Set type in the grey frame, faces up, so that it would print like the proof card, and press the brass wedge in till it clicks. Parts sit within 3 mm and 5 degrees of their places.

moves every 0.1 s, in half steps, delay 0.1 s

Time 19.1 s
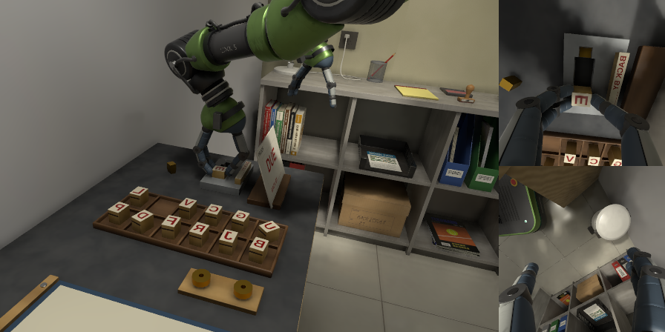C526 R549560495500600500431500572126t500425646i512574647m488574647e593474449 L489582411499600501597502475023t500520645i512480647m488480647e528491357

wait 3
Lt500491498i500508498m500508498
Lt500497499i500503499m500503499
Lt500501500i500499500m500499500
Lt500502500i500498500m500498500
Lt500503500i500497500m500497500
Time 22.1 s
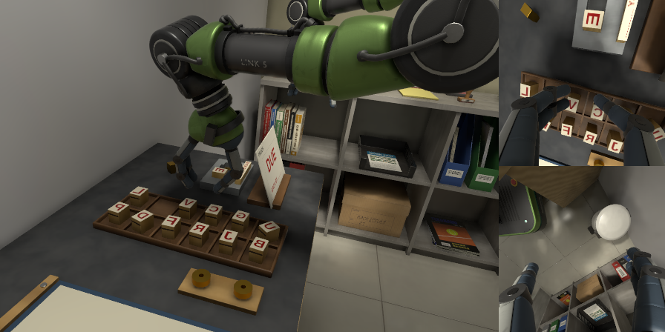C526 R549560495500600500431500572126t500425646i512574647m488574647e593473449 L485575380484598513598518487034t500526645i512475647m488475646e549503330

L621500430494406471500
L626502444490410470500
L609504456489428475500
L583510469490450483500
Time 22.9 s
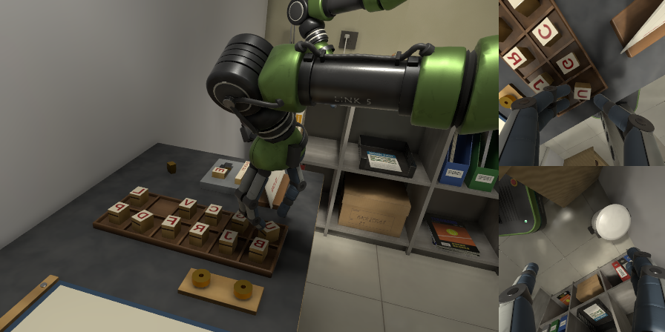C526 R549560495500600500431500572126t500425646i512574647m488574647e593473449 L513577363500600500583500555034t500526645i512475647m488475646e574503316

hold
hold
L503506500
L503512502
L503520502
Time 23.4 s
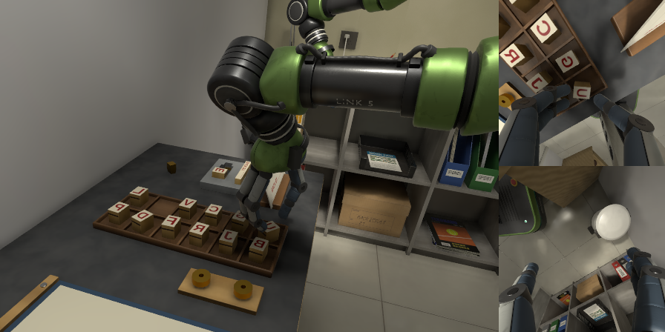C526 R549560495500600500431500572126t500425646i512574647m488574647e593473449 L513578363500600500583500556034t500526645i512475647m488475646e574503316

L502522501
L500520500500498500500
L501516498
L501510498
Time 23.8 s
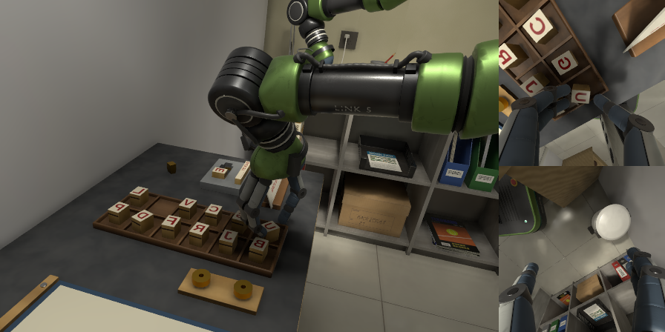C526 R549560495500600500431500572126t500425646i512574647m488574647e593473449 L513581363500600500583500556034t500526645i512475647m488475646e573503316

hold
hold
Lt500496500i500504500m500504500
Lt500489500i500511500m500511500
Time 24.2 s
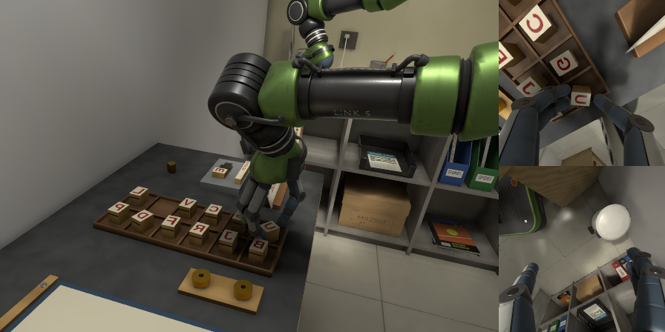C526 R549560495500600500431500572126t500425646i512574647m488574647e593473449 L513582363500600500583500556034t500526645i512475647m488475646e573503316

Lt500496499i500503499m500503499
Lt500499500i500501500m500501500
L503500500t500495498i500504499m500503499
Lt500489497i500508498m500508498
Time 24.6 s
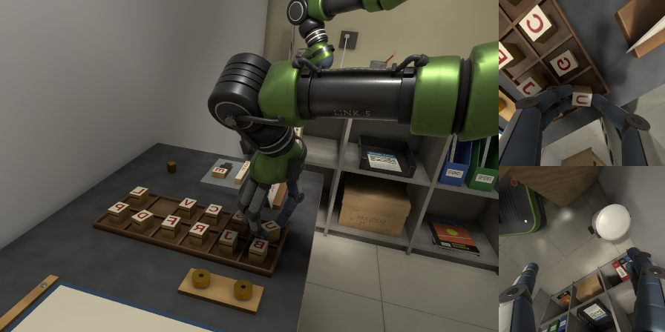C526 R549560495500600500431500572126t500425646i512574647m488574647e593473449 L513582363500600500583500556026t500522646i512479647m488479646e573503316

Lt500486495i500511496m500511497
hold
Li500511497
hold
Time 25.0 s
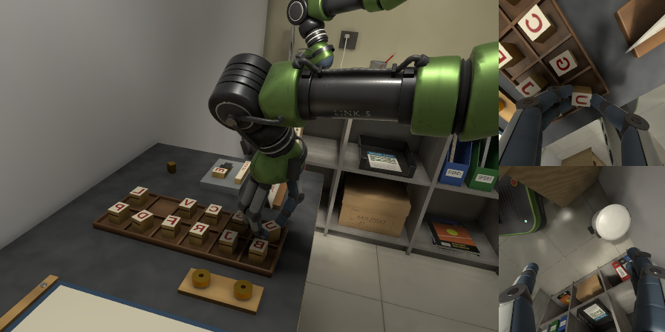C526 R549560495500600500431500572126t500425646i512574647m488574647e593473449 L513582364500600500583500556023t500520645i512480646m488480646e573503316

hold
L501482498500500503500
L501464498505502506500
L499434502514514518500
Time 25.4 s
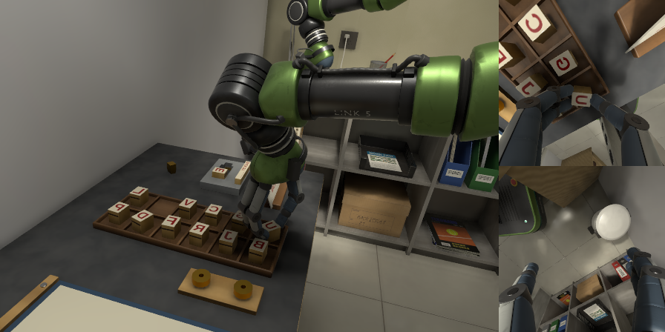C526 R549560495500600500431500572126t500425646i512574647m488574647e593473449 L513582364500600500583500556023t500520645i512480647m488480646e573503316

L494414508523528529500
L485418521522554538500
L474434533516576542500
L466458542506594542500
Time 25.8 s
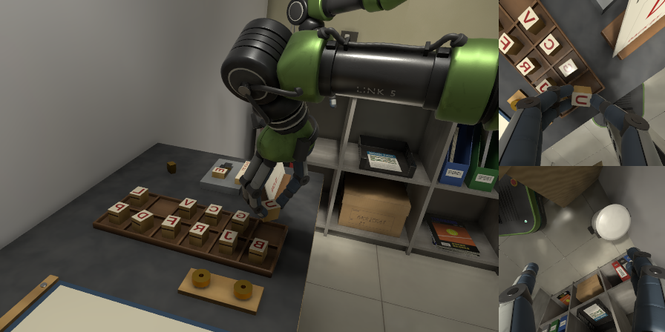C526 R549560495500600500431500572126t500425646i512574647m488574647e593473449 L512571365488599510589506546023t500520645i512480647m488480646e580502313

L461476546500602540500
L462488544492604538500
L464494543486604537500
L466494542480604535500
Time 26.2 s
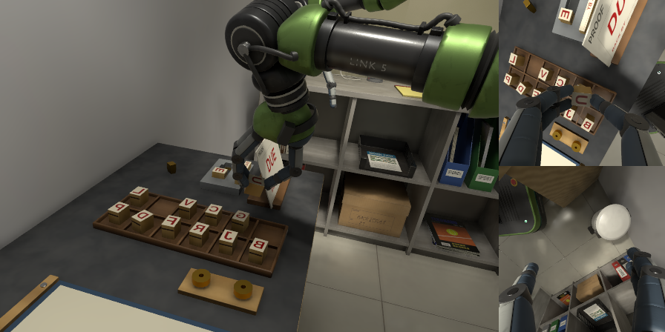C526 R549560495500600500431500572126t500425646i512574647m488574647e593473449 L506566372475594523596527495023t500520645i512480647m488480646e575503313

L468496541475604531500
L468498541470604530500
L469498539469602529500
L469498539467602528500
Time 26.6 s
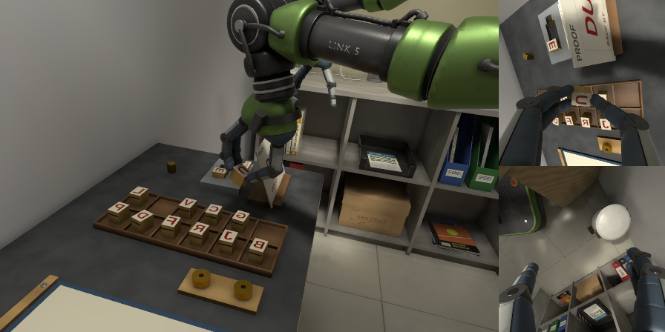C526 R549560495500600500431500572126t500425646i512574647m488574647e593473449 L500565379472592527571539442023t500520645i512480647m488480646e568504316

L470498540467604525500
L473498540465604521500
L475498541464604518500
L476498542464604516500
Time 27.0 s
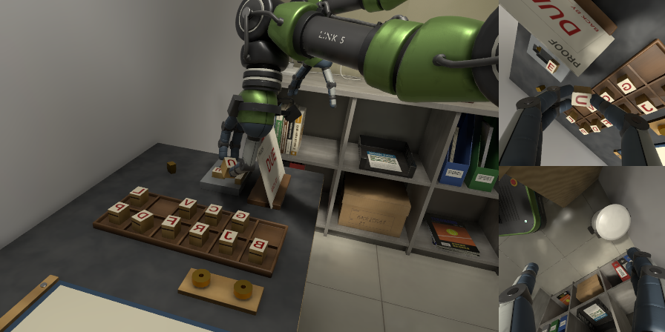C526 R549560495500600500431500572126t500425646i512574647m488574647e593473449 L495565385474593526522532408023t500520645i512480647m488480646e562504321

L475498544465606514500
L480498545466606510500
L481496546465606507500
L484496548466608502500
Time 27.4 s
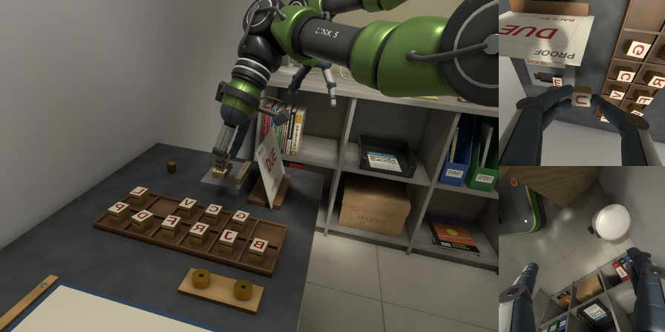C526 R549560495500600500431500572126t500425646i512574647m488574647e593473449 L491565392480596521465513407023t500520645i512480647m488480646e558504326

L488498551469608502500
L493498554471608499500
L497498558474608498500
L502500561475608497500
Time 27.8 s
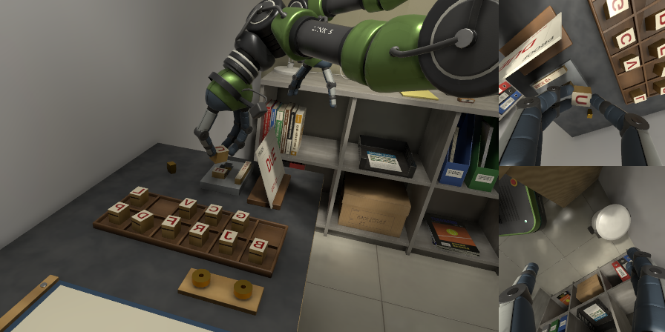C526 R549560495500600500431500572126t500425646i512574647m488574647e593473449 L489565401490599512418499442023t500520645i512480647m488480646e555504331

L506506566479608495500
L509522566482602494500t500489497i500512496m500511497
L508540560488590493500
L505550541491562496500
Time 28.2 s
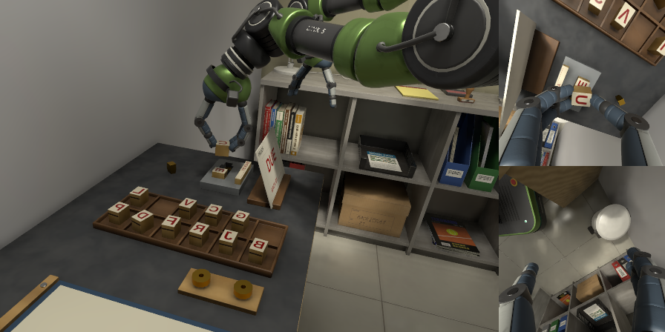C526 R549560495500600500431500572126t500425646i512574647m488574647e593473449 L490566411497600503400497498023t500520645i512480647m488480646e553503335

L503550522497534498500
L502536507
hold
hold
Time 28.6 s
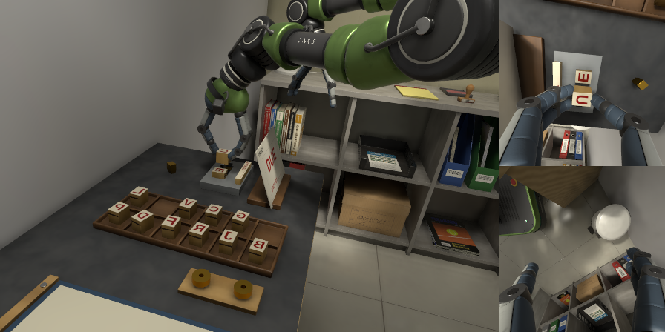C526 R549560495500600500431500572126t500425646i512574647m488574647e593473449 L490574416500600499403500525023t500520645i512481647m488480646e551502339

hold
hold
L500502497
L498506499
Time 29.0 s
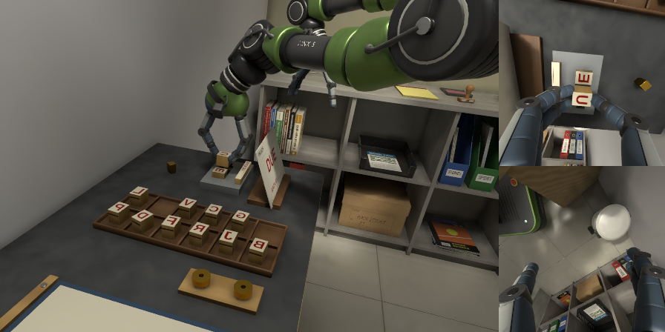C526 R549560495500600500431500572126t500425646i512574647m488574647e593473449 L490575416500600500403500525023t500520645i512481647m488480646e551502339

L498510499498498499500
L500512500
L500512500
L500512500
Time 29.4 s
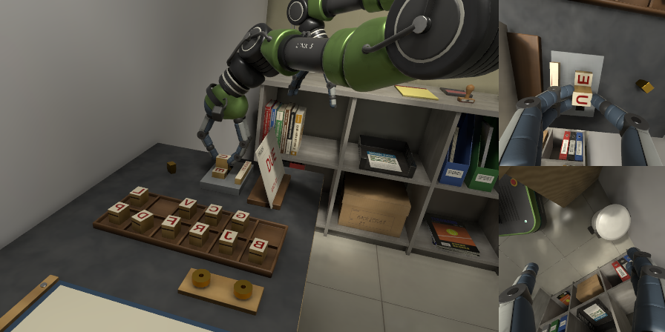C526 R549560495500600500431500572126t500425646i512574647m488574647e593473449 L490577416500600499403501524023t500520645i512481647m488480646e551502339

L501514498
L501514498
L501514498
L501512498
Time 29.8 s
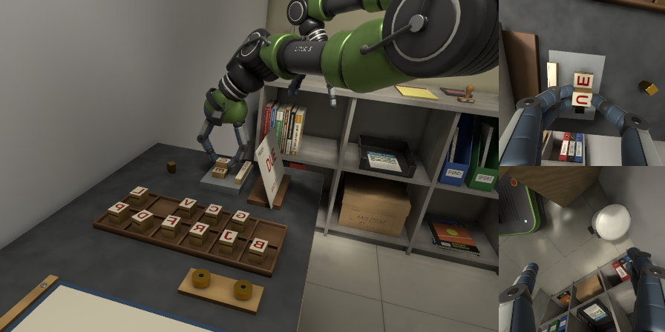C526 R549560495500600500431500572126t500425646i512574647m488574647e593473449 L490579416500600499403501524023t500520645i512481647m488480646e550502340

L501512496
L501510496
L501510496
L501510496
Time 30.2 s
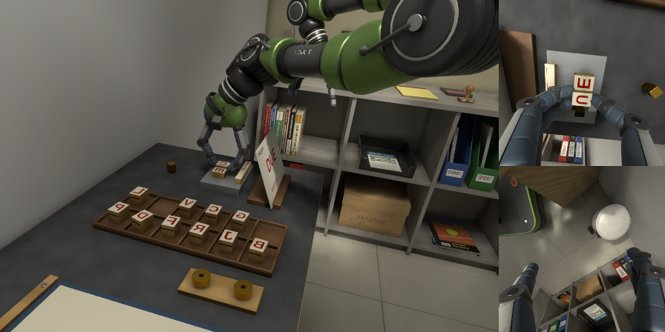C526 R549560495500600500431500572126t500425646i512574647m488574647e593473449 L490581416500600499403501524023t500520645i512481647m488480646e550502341

L501508498
L501504498
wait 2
Lt500494498i500505498m500505498
Lt500499500i500501500m500501500
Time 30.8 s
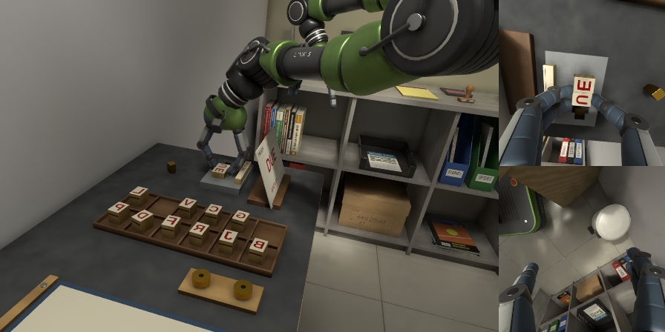C526 R549560495500600500431500572126t500425646i512574647m488574647e593473449 L490582416500600499403501524024t500521645i512480647m488480646e550502341

Lt500502500i500499500m500499500
Lt500503500i500497500m500497500
Lt500504500i500496500m500496500
Lt500504500i500495500m500496500
Lt500504500i500497500
Lt500504500
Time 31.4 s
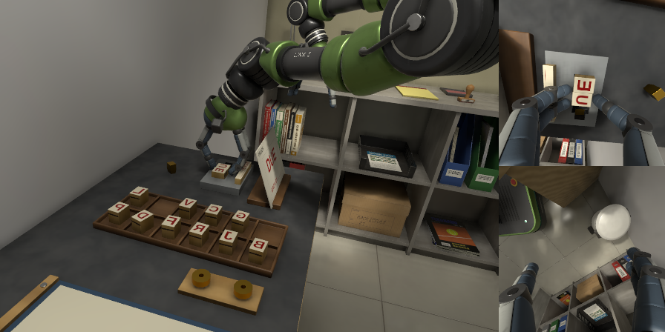C526 R549560495500600500431500572126t500425646i512574647m488574647e593473449 L490582416500600499403501524033t500525645i512475647m488475647e550502341

hold
hold
hold
L501484498
L498470493500496500500t500499500
